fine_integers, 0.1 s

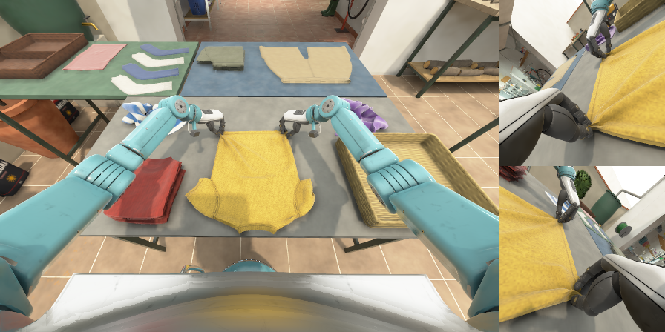R 658 -156 823, 10 10 -99, 66 74 14, 11, tips 15 35 123, 21 61 126, 4 60 124. L 659 128 825, 9 -10 -99, -67 73 -14, 0, tips 15 -39 125, 21 -53 126, 5 -52 126. Base. Head 0 56. Camera 147 0 1331, 56 0 -83, 0 -100 0
65785,-15628,82333,10955,28781,1969,1099,1454,3457,12337,2114,6079,12595,380,6035,12433,65890,12756,82461,-11242,28763,-2019,0,1525,-3927,12530,2125,-5286,12606,517,-5180,12559,0,0,0,13,9792

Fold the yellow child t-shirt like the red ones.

65780,-15624,82322,10958,28781,1971,3994,1554,1957,12437,2114,7379,12495,380,7335,12533,65894,12759,82462,-11243,28760,-2023,0,2061,-8042,10261,1850,-2576,11103,498,-3830,11771,0,1,0,30,9767
